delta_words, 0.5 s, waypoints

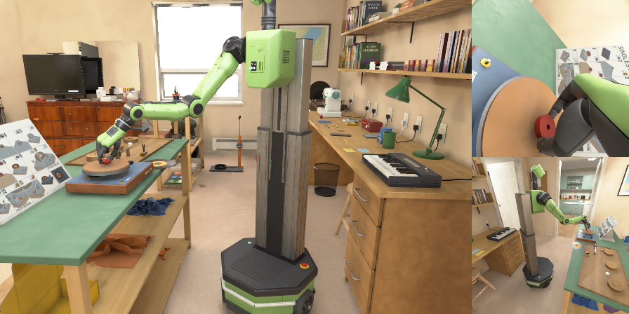R -516 364 1256, -35 91 21, -50 1 -87, 19, tips 15 23 124, 15 70 125, 7 44 67, -10 41 59. Base. Camera 475, 0 27 96, 100 0 0

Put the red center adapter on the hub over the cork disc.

R down 8 tipaway 0 close 15t501505499i501495499m500500500r500499500
